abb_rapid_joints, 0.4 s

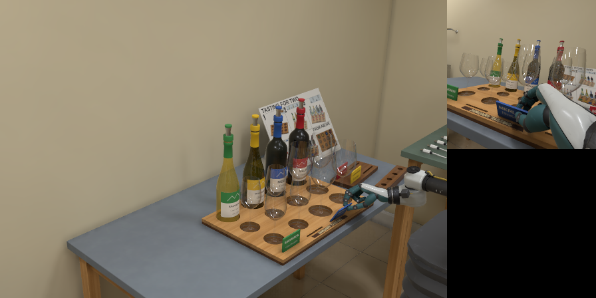R joints 11 32 72 111 -40 -56, 544 -300 66, 45 61 -66, 82 2 57, 1, tips 17 44 122, 22 60 124, 4 59 123, -10 40 66, -22 39 59. Torso joints 403. Base. Camera -316 1197 989, 65 -66 -39, -71 -70 0
MoveAbsJ [10.6,31.7,72.1,111.1,-39.6,-56.0], vmax, fine, tool0;
g_MoveTo 1.1;
Set_thumb [16.7,43.8,122.5];
Set_index [22.1,60.5,124.1];
Set_middle [3.9,59.2,122.9];
Set_ring [-9.7,40.4,66.1];
Set_little [-21.7,39.3,59.5];
Set_torso [402.9];
Set_base [0.0,0.0,0.0];

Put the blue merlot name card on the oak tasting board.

MoveAbsJ [12.5,30.6,74.6,94.3,-41.7,-38.0], vmax, fine, tool0;
g_MoveTo 0.0;
Set_thumb [16.7,50.3,120.1];
Set_index [21.8,57.5,123.2];
Set_middle [4.0,56.2,121.5];
Set_little [-21.6,39.3,59.5];
Set_base [-0.1,0.0,0.0];
